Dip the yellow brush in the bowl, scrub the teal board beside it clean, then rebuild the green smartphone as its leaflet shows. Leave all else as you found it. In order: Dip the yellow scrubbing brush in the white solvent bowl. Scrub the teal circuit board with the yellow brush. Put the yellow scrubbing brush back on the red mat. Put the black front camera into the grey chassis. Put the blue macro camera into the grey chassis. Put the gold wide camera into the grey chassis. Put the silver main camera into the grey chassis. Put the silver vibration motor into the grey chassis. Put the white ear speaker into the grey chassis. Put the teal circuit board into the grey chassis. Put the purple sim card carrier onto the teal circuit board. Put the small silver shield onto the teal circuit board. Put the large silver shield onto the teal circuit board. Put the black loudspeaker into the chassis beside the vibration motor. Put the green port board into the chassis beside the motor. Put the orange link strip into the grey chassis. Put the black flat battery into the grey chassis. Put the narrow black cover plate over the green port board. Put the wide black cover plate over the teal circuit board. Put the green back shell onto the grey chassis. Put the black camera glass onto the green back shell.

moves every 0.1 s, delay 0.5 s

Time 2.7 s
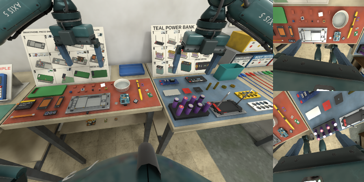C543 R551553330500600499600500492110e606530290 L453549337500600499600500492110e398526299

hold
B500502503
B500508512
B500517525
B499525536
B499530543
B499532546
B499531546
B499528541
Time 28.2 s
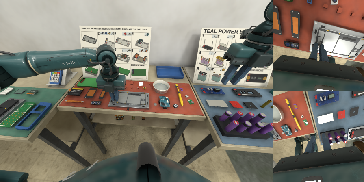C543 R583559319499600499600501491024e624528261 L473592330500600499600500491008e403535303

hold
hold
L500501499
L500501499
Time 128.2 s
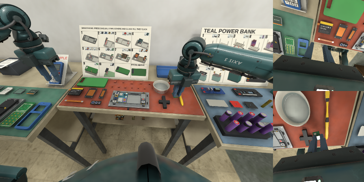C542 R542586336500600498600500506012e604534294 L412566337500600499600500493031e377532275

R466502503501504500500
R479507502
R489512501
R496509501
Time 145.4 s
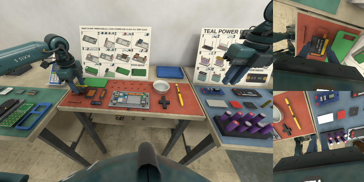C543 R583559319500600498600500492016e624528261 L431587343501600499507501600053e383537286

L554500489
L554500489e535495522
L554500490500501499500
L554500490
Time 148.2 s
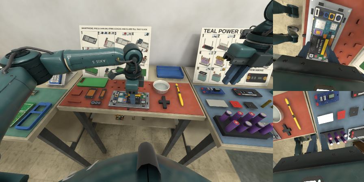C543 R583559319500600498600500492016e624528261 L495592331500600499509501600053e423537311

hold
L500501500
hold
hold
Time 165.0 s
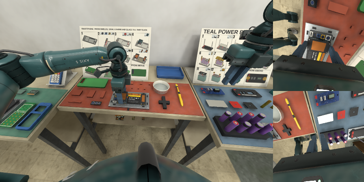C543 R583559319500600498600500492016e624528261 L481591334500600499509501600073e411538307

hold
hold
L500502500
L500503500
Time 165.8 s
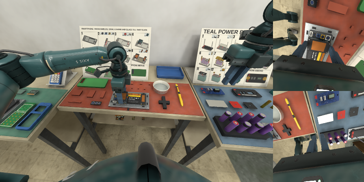C543 R583559319500600498600500492016e624528261 L481591334501600499509501600073e411538307

hold
hold
hold
L500501500
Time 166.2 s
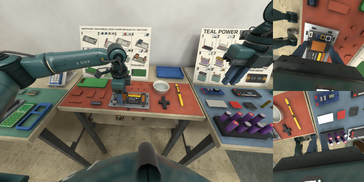C543 R583559319500600498600500492016e624528261 L481593334500600499509501600073e411538307

L500500500
L500499500
hold
hold
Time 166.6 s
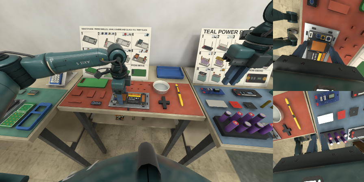C543 R583559319500600499600500492016e624528261 L481593334501600499509501600073e411538307

L500499500500500500504
hold
hold
hold
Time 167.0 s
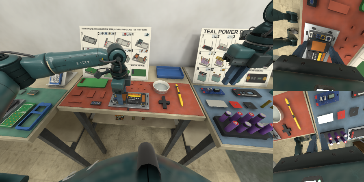C543 R583559319500600498600500492016e624528261 L481593334501600499509501600073e411538307

hold
hold
L497490502500500500514
L492481506
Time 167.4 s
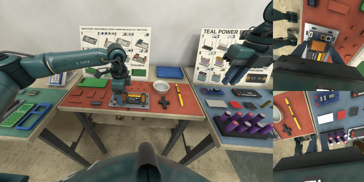C543 R583559319500600498600500492016e624528261 L481592334501600499509501600077e411538307

L478483516
L465493524
L457500530
L455500531
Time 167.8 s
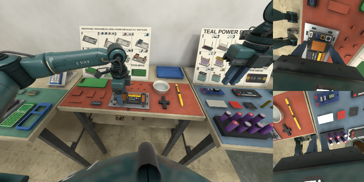C543 R583559319500600498600500492016e624528261 L481591334501600499509501600082e411538307

L455500531
L455500531
L455501532
L456500531
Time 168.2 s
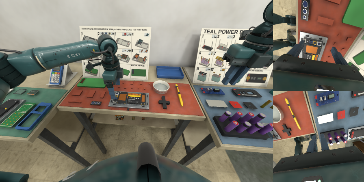C542 R585559325500600498600500494016e627528268 L470587346501600499507501600091e407536306

L458500529
L462501527
L474506519
L485511511
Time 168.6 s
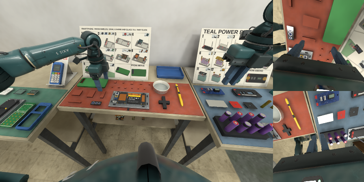C543 R583559319500600499600500492016e624528261 L450587356501600499509501600091e400537301

L494509504
L498504501
hold
hold
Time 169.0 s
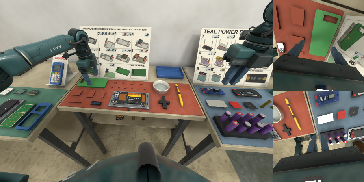C543 R583559319500600499600500492016e624528261 L435588367501600499509501600091e400537301

hold
hold
hold
L501506500500500500495
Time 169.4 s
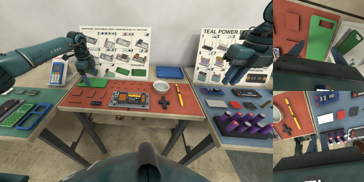C543 R583559319500600498600500492016e624528261 L433590368501600499509500600091e400538301

L501512500
L501515500
L500513500
L500509500
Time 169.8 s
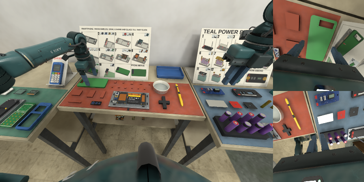C543 R583559319500600498600500492016e624528261 L433590368501600500509500600091e400538301

L500504500500500500494
hold
L500500500500500500495
hold
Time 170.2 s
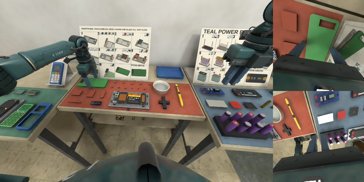C543 R583559319500600498600500492016e624528261 L433596368501600500509500600086e400540301

hold
hold
L501487500
L504476498
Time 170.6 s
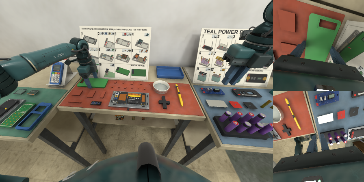C543 R583559319500600498600500492016e624528261 L433597368501600500509500600080e400541301

L516475491
L528484482e499490499
L539493476
L546497473
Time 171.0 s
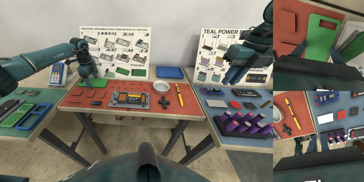C542 R585559325500600498600500494016e627528267 L435595370501600499507501600079e402540303

L548501471
L549500471
L548500471
L548500471
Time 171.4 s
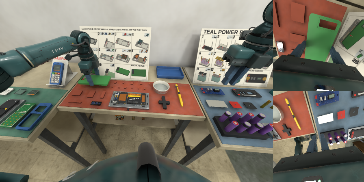C543 R583559319500600499600500492016e624528261 L444588361500600500509500600079e400537301

L548500471
L547500472
L544500473
L538501477
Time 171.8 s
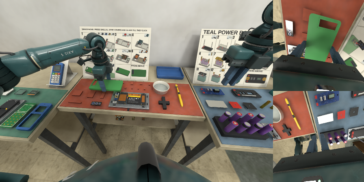C543 R583560319500600498600500492016e624528261 L464588349500600500509500600079e404537304

L526506484
L515510491
L505509497
hold
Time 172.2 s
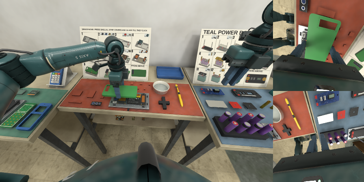C543 R583560319500600498600500492016e624528261 L483588337500600499509501600079e414538308

L500500500
hold
hold
hold
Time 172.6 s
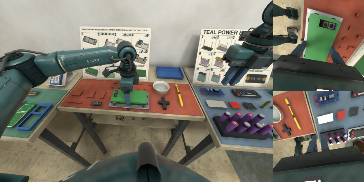C542 R585560325500600498600500494016e627528267 L492591337500600499507501600079e422539312

hold
hold
hold
hold
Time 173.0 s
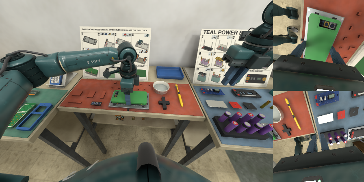C543 R583560319500600498600500492016e624528261 L490591333500600499509501600079e419539310

hold
L500502500
L500504500501500500500
L500505500
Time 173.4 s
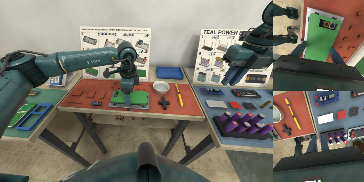C543 R583560319500600498600500492016e624528261 L490591333501600499509501600079e419539310

L500504500
L500504500
L500504500
L500504500
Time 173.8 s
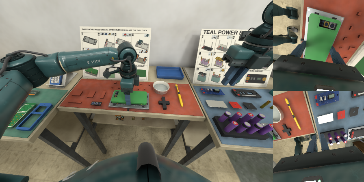C543 R583560319500600498600500492016e624528261 L490592333501600500509500600079e419539310

L500504500
L500504500
L500504500501500500500
hold
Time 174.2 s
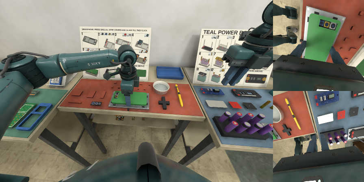C543 R583560319500600498600500492016e624528261 L490594333501600500509500600079e419540310

hold
L500502500
L500500500
L500499500
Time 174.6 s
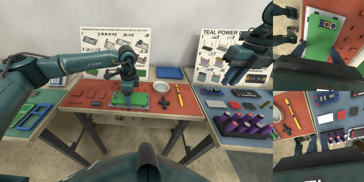C542 R585560325500600499600500494016e627528267 L492594337501600499507501600079e422540312

hold
hold
L500499500501500500514
L500499500501500500504
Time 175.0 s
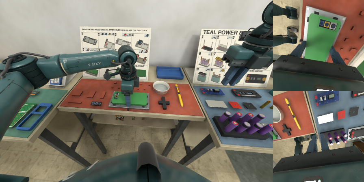C543 R583560319500600498600500492016e624528261 L490594333500600499509501600079e419540310

hold
hold
hold
hold
